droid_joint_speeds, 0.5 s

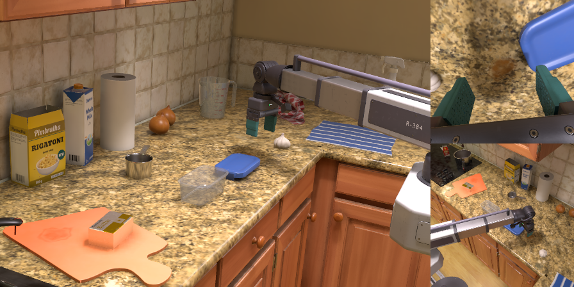R joints 30 145 135 0 -90 -14, 641 -338 105, 0 1 -100, 28 96 1, 80. Torso joints 732. Base. Camera 17 1394 649, 39 -87 -31, -90 -43 7

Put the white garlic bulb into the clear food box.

[0.29, 0.057, 0.057, 0.01, -0.01, -0.68, 0.15, 0.000, 0.000, 0.000, 0.000]
